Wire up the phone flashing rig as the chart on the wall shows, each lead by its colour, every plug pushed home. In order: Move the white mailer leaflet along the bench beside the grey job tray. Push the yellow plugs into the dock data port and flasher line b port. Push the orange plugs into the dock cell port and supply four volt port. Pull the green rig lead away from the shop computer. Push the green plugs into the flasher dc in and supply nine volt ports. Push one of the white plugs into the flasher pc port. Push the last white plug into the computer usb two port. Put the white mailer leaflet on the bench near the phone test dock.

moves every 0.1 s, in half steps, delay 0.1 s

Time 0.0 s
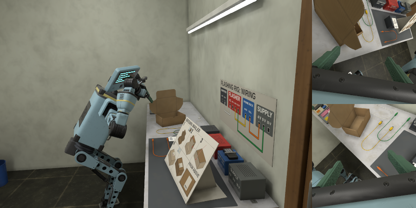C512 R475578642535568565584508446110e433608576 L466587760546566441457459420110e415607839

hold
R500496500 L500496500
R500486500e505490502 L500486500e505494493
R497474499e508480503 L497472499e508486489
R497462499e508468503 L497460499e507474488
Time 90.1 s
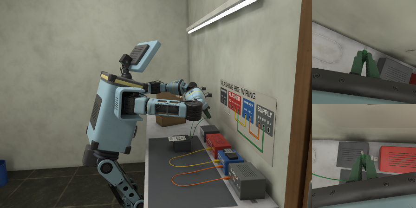C512 R589606619551584518533501406011e545570533 L591606681551585515528500404011e492563701

R537430431498492499500 L493432471500490500500
R534436436498492499500 L494438474500490500500
R530446443499492502500 L498448476500492500500
R519468467 L499470486502494501500
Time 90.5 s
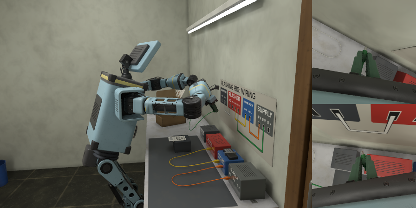C512 R595593606550584521538500408011e542565524 L590593675550584518535500406011e493557698

hold
L501500503500500500500
R499500502 L501500503
hold
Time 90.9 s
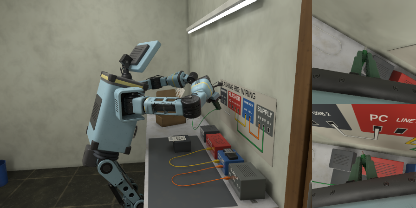C512 R597589602549585521540500408011e541563522 L590589674550584520537501407011e494554696

hold
hold
B500500499
B499499492
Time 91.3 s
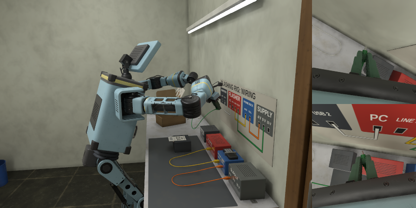C512 R597589602549585521540500408011e541563522 L590589673550584520537500407011e494554695

B496497480
B493495465
R498500495501500498500 B491493452
B489492440
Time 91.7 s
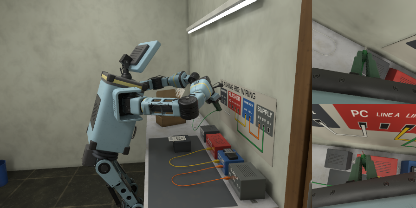C512 R595589588550585518533500406011e531563509 L593589659551585516530500405011e500554686

B488491433
R500500500 B487490428
B486490427
B486491428
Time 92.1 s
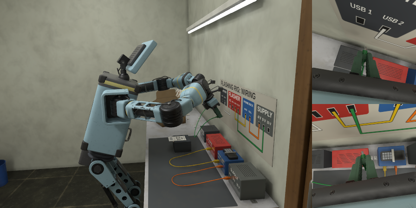C512 R584589548553584507513500401011e503563483 L596589619553585506510501400011e511554663

B488492433
B489492440
B491493452
B494495465
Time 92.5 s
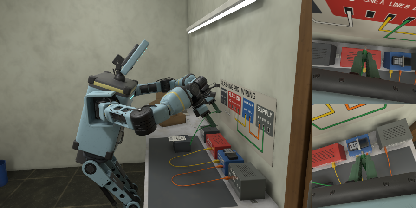C512 R566589514554584497494500400011e477564467 L591589581553584495490501400011e516554643

B496497478
hold
hold
hold
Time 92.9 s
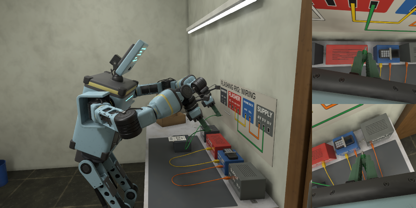C512 R560589505553584494488500401011e470564464 L589589571553584492485501401011e517554638

hold
hold
hold
hold
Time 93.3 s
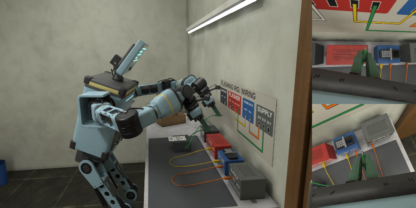C512 R560589505553584494489500401011e471563464 L589589571553584492485500401011e517554638

hold
R506532486500498500500 L488530498500496500500
R512564472500494500500 L476562498500492500500
R518588462500492500500 L470588496500490500500
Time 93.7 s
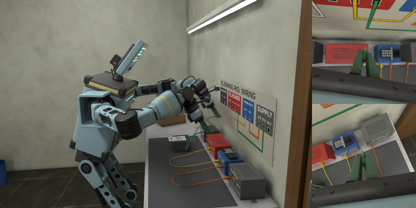C512 R561596503553585495490500400011e469566463 L587596571553584494488500401011e518558640

R519592458500492498500 L468590496500490500500
R517598458500492500500 L466596496500488502500
R519598458500492500500 L464596496500488502500
R521598458500492498500 L464596492500490500500
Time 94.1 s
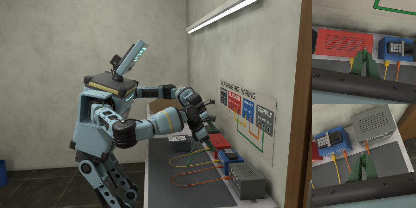C512 R565614495553585498496500400011e466573462 L581614570553585498495500400011e518565641

R523600458500492498500e498530504 L464596492500490500500
R525600460500492498500 L466598490500488500500
R530594464500494498500 L468594488500490500500
R528586468500494498500 L470586488500492500500
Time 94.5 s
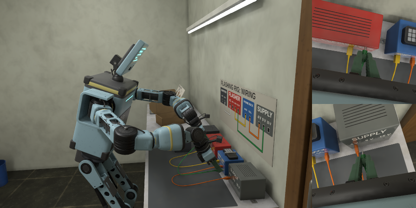C512 R570636485554584501502500400011e466580463 L573634568553584502504500400011e517576639

R524572472498494498500 L474572490500492500500
R514542484 L484542494
R504514496
hold
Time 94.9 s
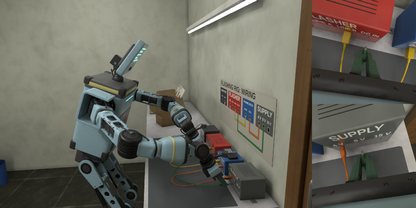C512 R574648481555584502505499400011e469586467 L569647567553584505508500400011e514584635

hold
hold
R508498500502504500500 L512500498
R514498500502506500500 L522498500500498498500
